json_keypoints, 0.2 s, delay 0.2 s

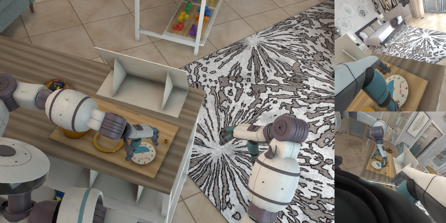R 418 -698 1083, 0 1 -100, 64 77 1, 119, tips 21 -14 152, 30 130 154, 6 130 154. L 514 -337 921, 1 -1 -100, -66 75 -1, 117, tips 21 12 152, 33 -123 156, 9 -128 155. Base. Camera -320 -405 2143, 65 -2 -76, 4 -100 6
{"right": {"points": [417.7, -699.0, 1203.3, 373.2, -751.3, 1082.8, 462.2, -644.5, 1083.8], "thumb": [21.4, -13.7, 151.9], "index": [29.9, 129.7, 153.6], "middle": [5.8, 130.3, 154.5]}, "left": {"points": [512.9, -336.6, 1040.8, 468.3, -286.2, 920.1, 559.4, -388.8, 921.5], "thumb": [21.2, 12.3, 152.3], "index": [33.3, -122.5, 155.9], "middle": [9.4, -128.1, 154.7]}, "base": [0.0, 0.0, 0.000]}

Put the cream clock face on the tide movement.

{"right": {"points": [417.6, -699.2, 1203.2, 373.2, -751.4, 1082.6, 462.2, -644.7, 1083.7], "thumb": [21.2, -13.5, 151.9], "index": [30.0, 129.5, 153.6], "middle": [5.7, 130.2, 154.5]}, "left": {"points": [514.4, -337.0, 1028.5, 469.8, -286.5, 907.7, 560.9, -389.6, 909.3], "index": [33.7, -127.7, 153.8], "middle": [9.4, -128.5, 153.9]}}
